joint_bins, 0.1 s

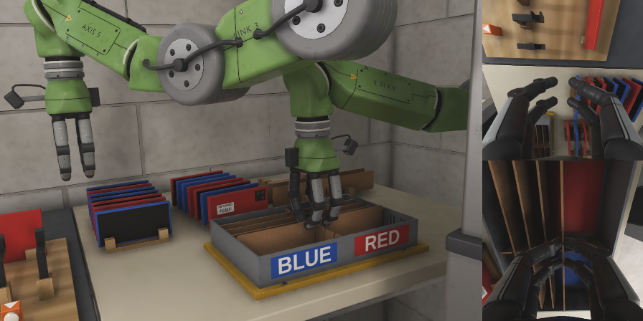R joints -52 -40 50 99 126 140 10, 237 1 61, -1 -1 -100, -98 21 1, 0, tips 19 -5 146, 18 7 146, -18 7 145, -18 -6 146. L joints 19 -16 79 52 64 -153 -147, 470 332 175, 0 0 -100, 98 -21 0, 16, tips 18 16 147, 18 -16 146, -18 -16 146, -18 16 146. Torso joints 804. Base. Camera -255 531 317, 78 -59 -20, -61 -79 -4

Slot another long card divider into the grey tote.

128 129 127 128 129 127 130 0 128 128 128 128 128 128 128 128 128 128 128 128 128 128 128 128 128 128 128 33 128 128 128 128 128 128 128 128 128 128 128 128 128 128 128 128
